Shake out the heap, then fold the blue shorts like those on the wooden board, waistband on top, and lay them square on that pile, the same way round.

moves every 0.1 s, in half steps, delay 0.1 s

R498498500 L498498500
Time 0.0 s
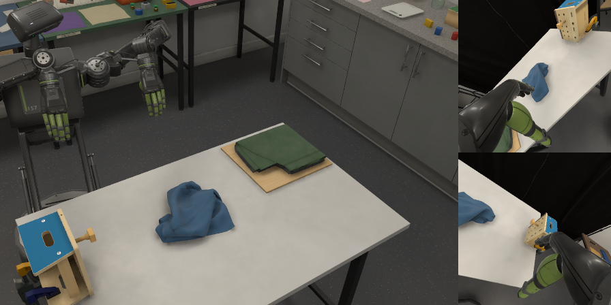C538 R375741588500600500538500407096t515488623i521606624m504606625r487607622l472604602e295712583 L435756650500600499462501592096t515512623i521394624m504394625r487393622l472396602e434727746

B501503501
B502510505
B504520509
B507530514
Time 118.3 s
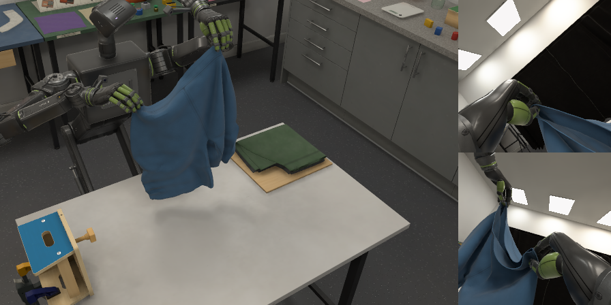C538 R438714583585543470535411472000t517545622i521560626m504558625r488554622l472556609e320746585 L497670604531573439467568565000t516452621i523441626m504446624r488449622l473447609e501706695

R481452477505486516500 L499502516500508500500
R483450477503486516500 L498508514500508502500
R483446475502488514500t502523488r500499500l500499500 L498508514500508502500
R483444477503488516500i498481492 L499508516502508500500
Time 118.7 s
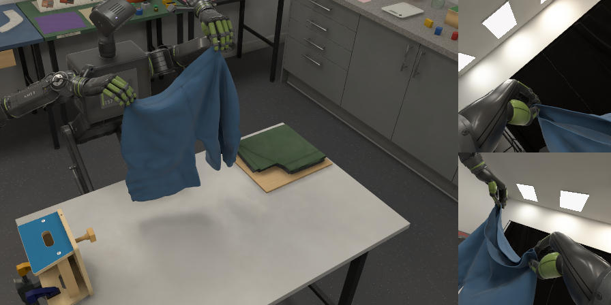C538 R434704577582554480548416474000t517545622i522559626m504557625r488553622l473555609e314735589 L497672606526573437471568567000t516452621i523441626m504446624r488449622l473447609e504708699

R485444478503488516500 L497508516502508500500
R487442480503488516500 L497510516500506500500
R489442480503486516500 L495512516500508500500
R489440480503486516500 L495514516502508502500
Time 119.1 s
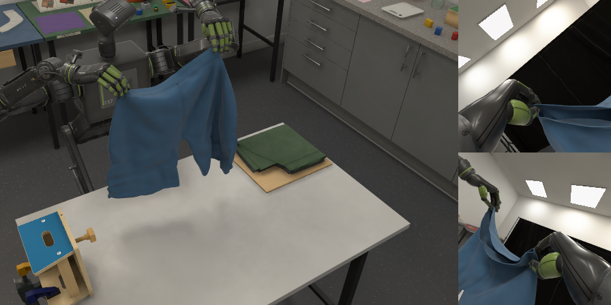C538 R431693572576564489560424477000t517545622i521560626m504556625r488552622l473554609e318727589 L496674609523574437475568569000t516452621i523441626m504446624r488449622l473447609e506711702

R491438480503488516500 L495514516502508502500
R493434482501488516500 L495514516500508500500
R494448488500490512500 L496510514500506500500
R496474498
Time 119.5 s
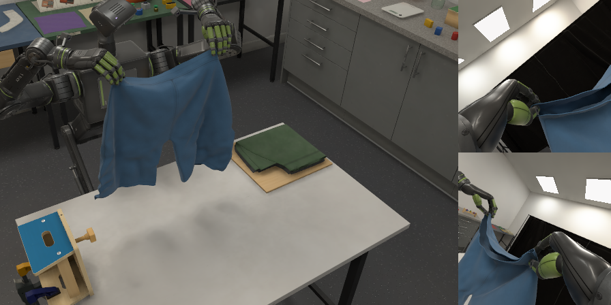C538 R429680567569572497571432482000t517545622i521560626m504556625r488552622l473554609e329719588 L495678612519574436479567571000t516452621i523441626m504446624r488449622l473447609e509714705

L496498504
Rm501494497
hold
hold
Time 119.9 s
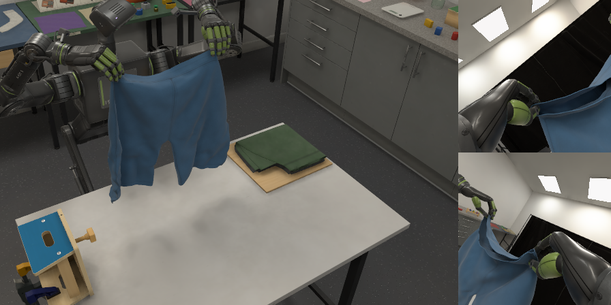C538 R428678567568573498572433483000t517545622i521560626m504556625r488552622l473554609e332717588 L495678612518575436479567572000t516452621i523441626m504446624r488449622l473447609e509715705

R500498502
hold
hold
hold
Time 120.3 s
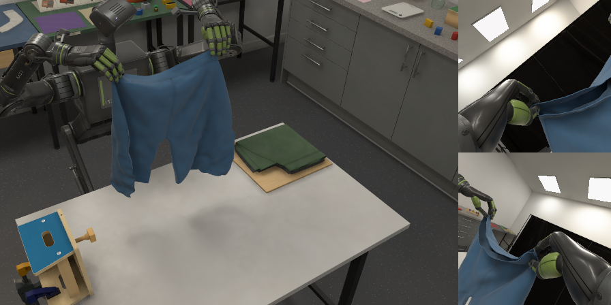C538 R429678567568573498572433483000t517545622i521560626m505556625r488552622l473554609e332717588 L495678612518575436479567572000t516452621i523441626m504446624r488449622l473447609e509715705

hold
hold
hold
hold
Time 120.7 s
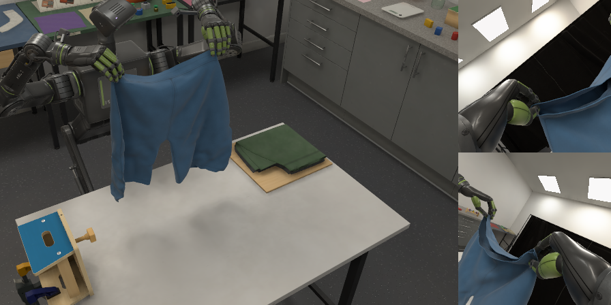C538 R429678567568573498572433483000t517545622i521560626m505556625r488552622l473554609e332717588 L495678612518575436479567572000t516452621i523441626m504446624r488449622l473447609e509715705

hold
hold
hold
hold
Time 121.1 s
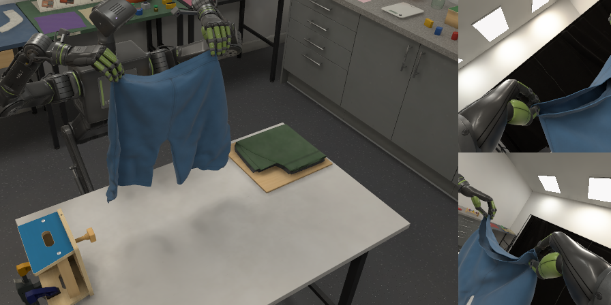C538 R429678567568573498572433483000t517545622i521560626m505556625r488552622l473554609e332717588 L495678612518575436479567572000t516452621i523441626m504446624r488449622l473447609e509715705

hold
hold
hold
hold
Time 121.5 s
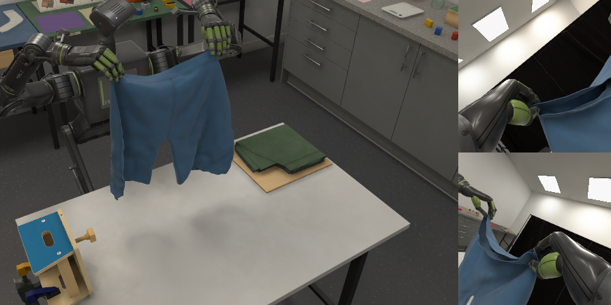C538 R429678567568573498572433483000t517545622i521560626m505556625r488552622l473554609e332717588 L495678612518575436479567572000t516452621i523441626m504446624r488449622l473447609e509715705

hold
hold
hold
hold
